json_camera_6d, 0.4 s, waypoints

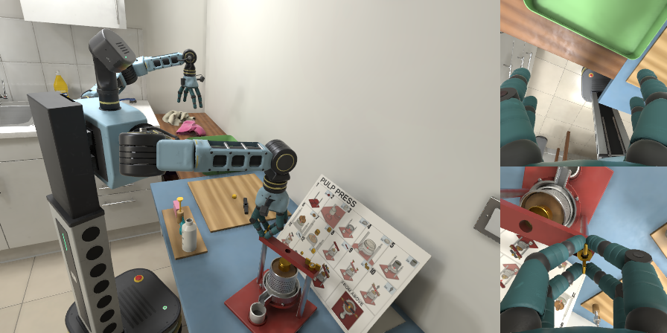R 48 173 766, -10 89 44, -94 -23 26, 0, tips 19 -5 131, 19 10 130, -19 7 130, -19 -7 130. L -308 -326 1430, -10 89 44, 75 36 -56, 112, tips 19 66 131, 19 -66 131, -19 -66 131, -19 66 131. Base. Camera 1508, 10 -89 -45
{"right": {"position": [0.048, 0.173, 0.766], "rotation": [-0.331, 0.389, -0.860, -0.939, -0.230, 0.257], "gripper": 0.000, "thumb": [0.019, -0.005, 0.131], "index": [0.019, 0.010, 0.130], "middle": [-0.019, 0.007, 0.130], "ring": [-0.019, -0.007, 0.130]}, "left": {"position": [-0.308, -0.326, 1.430], "rotation": [0.657, -0.278, 0.701, 0.747, 0.361, -0.558], "gripper": 0.112, "thumb": [0.019, 0.066, 0.131], "index": [0.019, -0.066, 0.131], "middle": [-0.019, -0.066, 0.131], "ring": [-0.019, 0.066, 0.131]}, "base": [0.000, 0.000, 0.000]}

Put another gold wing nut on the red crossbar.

{"right": {"position": [0.049, 0.172, 0.767], "rotation": [-0.330, 0.390, -0.859, -0.939, -0.230, 0.256], "gripper": 0.006, "thumb": [0.019, -0.010, 0.131], "index": [0.019, 0.015, 0.131], "middle": [-0.019, 0.012, 0.131], "ring": [-0.019, -0.012, 0.130]}, "left": {"position": [-0.308, -0.326, 1.430], "rotation": [0.657, -0.279, 0.700, 0.748, 0.360, -0.558], "gripper": 0.112, "thumb": [0.019, 0.066, 0.131], "index": [0.019, -0.066, 0.131], "middle": [-0.019, -0.066, 0.131], "ring": [-0.019, 0.066, 0.131]}, "base": [0.000, 0.000, 0.001]}
